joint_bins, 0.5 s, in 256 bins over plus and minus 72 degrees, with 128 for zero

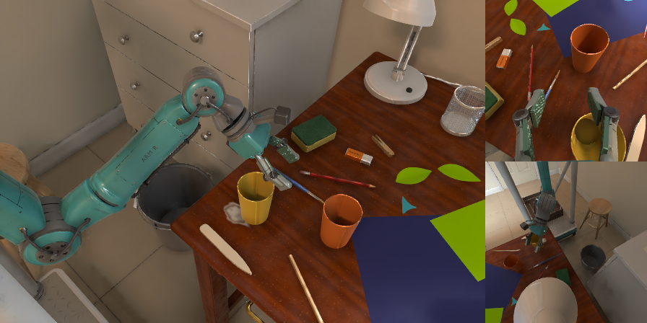R joints 20 10 118 -30 -92 -146, 800 -301 871, 31 -64 -71, -90 -44 0, 61. Camera 352 -590 1534, 47 43 -77, 68 -74 0

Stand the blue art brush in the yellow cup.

131 152 89 143 104 168 70
